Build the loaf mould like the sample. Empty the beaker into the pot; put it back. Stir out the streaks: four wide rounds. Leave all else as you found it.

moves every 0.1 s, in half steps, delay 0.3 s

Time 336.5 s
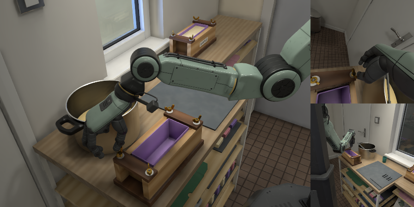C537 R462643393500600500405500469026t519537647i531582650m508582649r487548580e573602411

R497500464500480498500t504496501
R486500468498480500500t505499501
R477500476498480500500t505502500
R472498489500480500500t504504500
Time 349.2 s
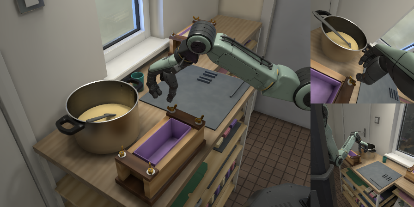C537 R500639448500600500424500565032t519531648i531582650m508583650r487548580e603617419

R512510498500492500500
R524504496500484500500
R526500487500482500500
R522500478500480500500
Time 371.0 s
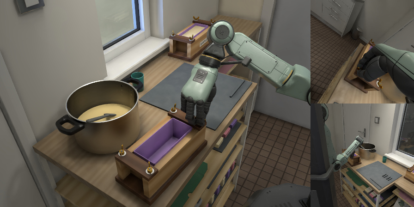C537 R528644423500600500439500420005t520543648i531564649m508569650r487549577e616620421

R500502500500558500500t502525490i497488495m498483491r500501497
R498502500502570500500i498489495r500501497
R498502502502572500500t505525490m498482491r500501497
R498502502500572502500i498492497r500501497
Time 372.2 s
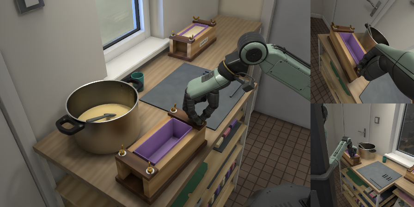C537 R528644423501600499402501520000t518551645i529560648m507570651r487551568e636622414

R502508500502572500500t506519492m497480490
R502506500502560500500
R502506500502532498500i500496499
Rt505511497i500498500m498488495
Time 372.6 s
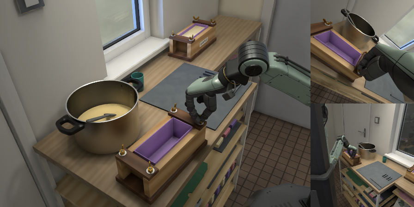C537 R528644423500600499424500565000t517551645i529558647m510570652r487551567e632622414

Rt501501500i500501500m500499500
Rt501500500m501500500
Rt501499500i500502500m501500500
Rt501498500i500502500m500500499
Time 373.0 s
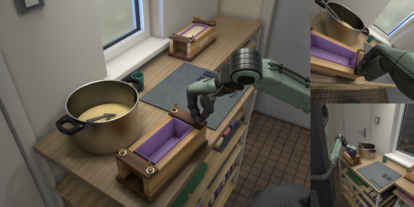C537 R528644423500600500444500583000t515551645i529556647m509571652r487551567e626621413

Ri500502500m500501499
Rt501494500i500505500m500504499
Rt502485502i501514502m499508498r500498505
R500506500t504477503i501516502m499510497r500497508
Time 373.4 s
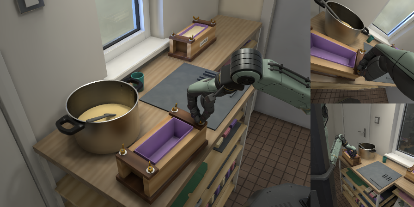C537 R528644423500600500444500583000t515550645i529558647m510573652r487551567e626621413

Rt505471504i502517502m498507498r500498509
Rt506472504i501511502m499503500r500499507
Rt502493502i501507501m499500501
Rt499506501r500500503
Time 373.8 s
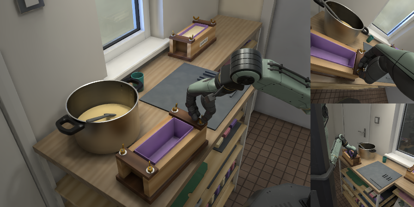C537 R528644424501600500444500583022t517536646i530573649m509582650r487549573e626621413

Rt498511500m500499500
hold
hold
R500498500t500501500
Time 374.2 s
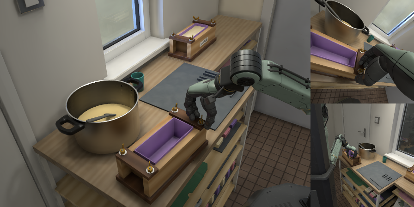C537 R528644423501600500444500583038t520525649i531582650m508583650r487548579e626621413

hold
hold
hold
R500488500
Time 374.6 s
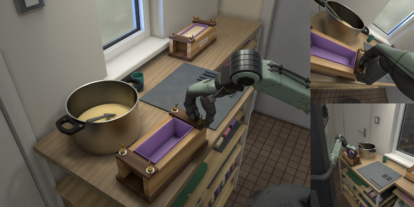C537 R528644423500600500444500583033t519530649i531582650m508583650r487549580e626621413

R498474502498500502500t500498500i500502500m500502500
R494460513497504505500t500495500i500506500m500505500
R491454530494508509500t500492500i500509500m500508500
R481458552491512516500t500490500i500511500m500510500
R475468572488516523500t500489500i500511500m500511500
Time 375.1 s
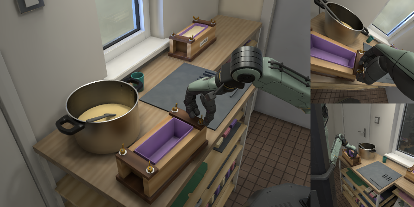C537 R528641423500600500444500583034t519529649i531582650m508583650r487549580e625621412

R471480583487520527500t500488500i500511500m500511500
R469494587487520529500t500488500i500511500m500511500
R467502587489520530500i500508500m500508500
R468502589491520530500
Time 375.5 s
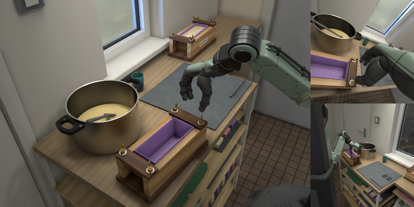C537 R524633434488599493452500588056t519519649i531594650m508594650r487549580e622621414

R468502589491520530500
R467504587491520530500
R467504587494520532500
R467506587496520531500
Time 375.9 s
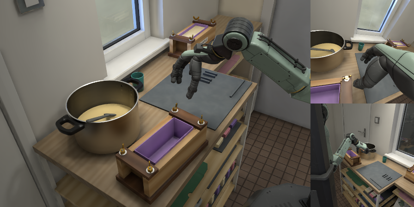C537 R516631453466593487465500594078t519508649i531605650m508605650r487549580e623621416

R469512583496522531500
R470520579496522531500
R471532576498520531500
R473544572500520533500
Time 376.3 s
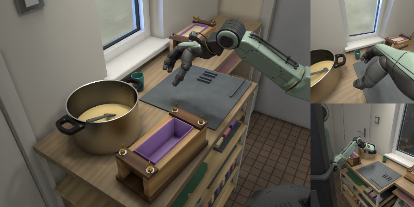C537 R507632473444582488479500598079t519507649i531605650m508605650r487549580e622621419

R474556566502522532500
R477564561502520530500
R479560551501518526500
R483552540502516522500
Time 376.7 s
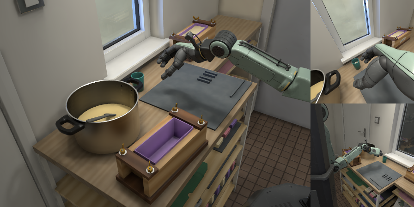C537 R500637490425566496494499600079t519507649i531605650m508605650r487549580e621621421

R484546534502512520500
R487540529501510516500
R490532522500508512500
R489526518500508510500
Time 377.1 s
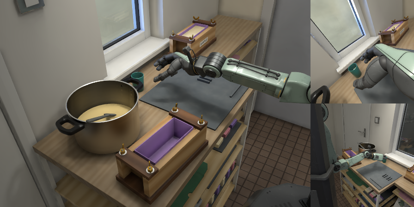C537 R495649503414550508508499600079t519507649i531605650m508605650r487549580e618620424

R491526518502508510500
R489522516502506510500
R484522513499504508500
R480516512499504506500
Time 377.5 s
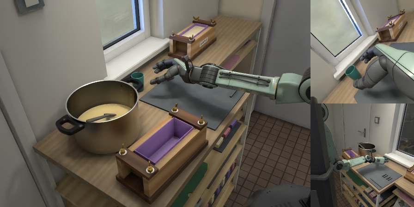C537 R493656509409540513514500599079t519507649i531605650m508605650r487549580e613619427

R483512507
R487506505
hold
hold
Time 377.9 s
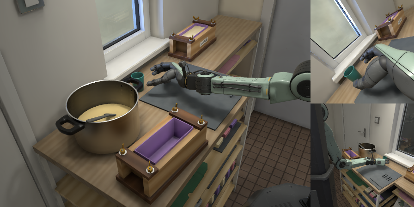C537 R489660512408534517518500598079t519507649i531605650m508605650r487549580e607617430

hold
hold
hold
R491504498
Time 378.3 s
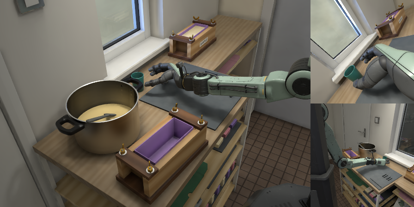C537 R487661513408534517518500598079t519507649i531605650m508605650r487549580e605616431

R479508498
R465512498
R469510500500500498500
R484504501
hold
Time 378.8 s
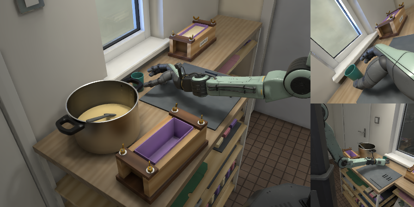C537 R485661513408534517518500598079t519507649i531605650m508605650r487549580e603615432

hold
hold
hold
R496502499499500496500
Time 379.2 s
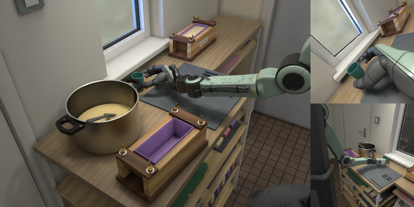C537 R481663513408535517518500598079t519507649i531605650m508605650r487549580e598613434

R492502499499500492500
R488500502498500488500
R484502501497500486500
R476506500498500490500
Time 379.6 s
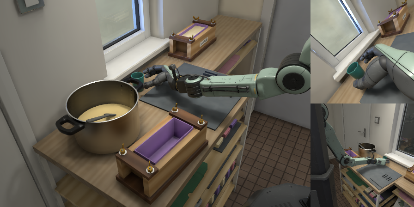C537 R481663513408536517518500598079t519507649i531605650m508605650r487549580e598613434

R474512503499500494500
R476512504
R482508503
R490504502
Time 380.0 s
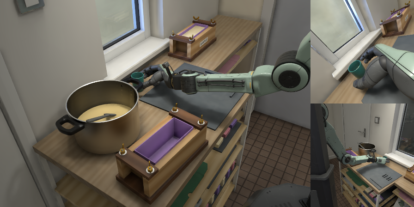C537 R478664513411543517518500598079t519507649i531605650m508605650r487549580e594611435

hold
hold
Rt500502500i500498500m500498500
Rt500505500i500495500m500495500
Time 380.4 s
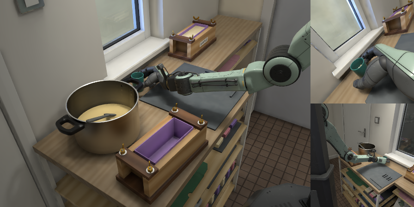C537 R474666514412545516518500598079t519507649i531605650m508605650r487549580e589608438

Ri500495500
Rt500504500i500495500m500495500
Rt500504500i500495500m500495500
Ri500495500m500495500
Rt500504500i500495500m500495500
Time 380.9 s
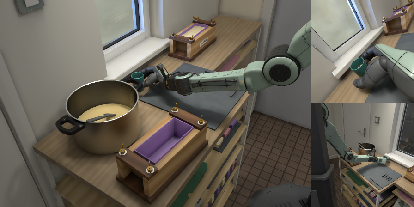C537 R473666514412545516518500598071t519511649i531601650m508601650r487549580e589608438

Rt500504500i500495500m500494500
Rt500504500i500495500m500494500
Rt500504500i500495500m500494500
Rt500504500i500495500m500494500
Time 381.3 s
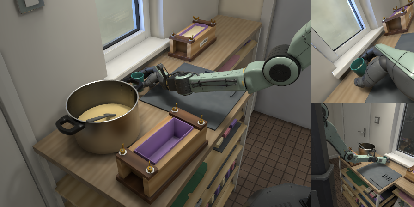C537 R474666514412545516518500598062t519515649i531596650m508596650r487549580e589608438

Rt500504500i500495500m500494500
Rt500504500i500495500m500494500
Rt500499500i500495500m500499499
Ri500495500m500500499
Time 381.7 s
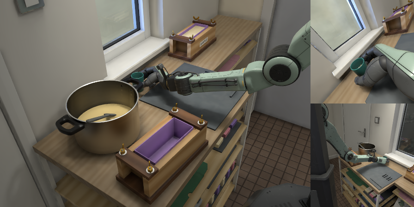C537 R474666514412545516518500598050t519519649i531589650m508588650r487549580e589608438

Rt500504499i500499500m500497499
Rt501510499i500499500m500495499r500500498
Rt501515498i499497499m500493499r500500496
Rt501515498i499495499m500492498
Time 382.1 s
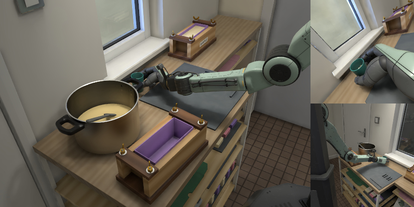C537 R474666514412545516518500598047t519518649i531584650m508586650r487549580e589608438

Rt501515498i499494499r500500496
Rm499491498r500500497
Rr500500497
Rt500514498r500500497
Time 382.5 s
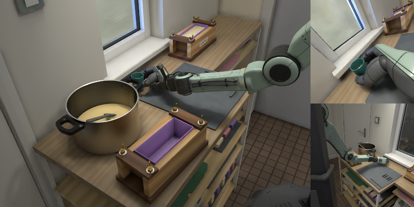C537 R474666514412545516518500598044t520521649i531584650m508585650r487549576e589608438

hold
Rr500501497
hold
Rr500501497
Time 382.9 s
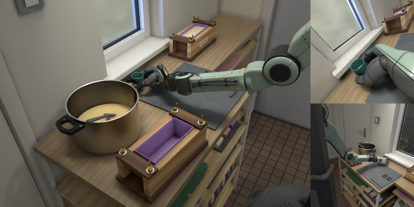C537 R474666514412545516518500598044t520521649i531584650m508584650r487549573e589608438

hold
R500498500r500501498
hold
hold
hold
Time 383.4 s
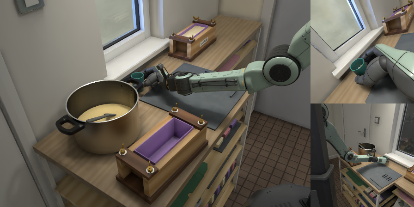C537 R474666514412545516518500598044t520521649i530584650m508584650r487550568e589608438

R500486500
R500474498500498500500
R499468496500494498500
R499466496501488496500
R497468494503484495500
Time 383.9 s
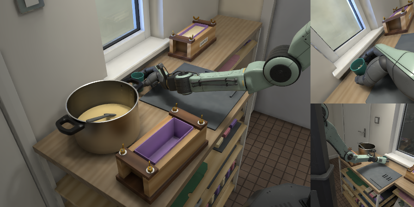C537 R474665514412545516518500598044t520521649i530584650m508584650r487551568e589608437

R497472494503484493500
R499476494503484493500
R497474492503482495500
R497474492503482493500
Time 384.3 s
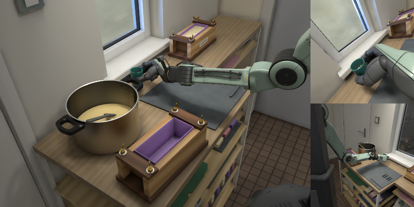C537 R473658513412547510511499599044t520521649i530584650m508584650r487551568e594611436

R497474492503482493500
R496476491503482493500
R496476491503482493500
R496468491502478491500
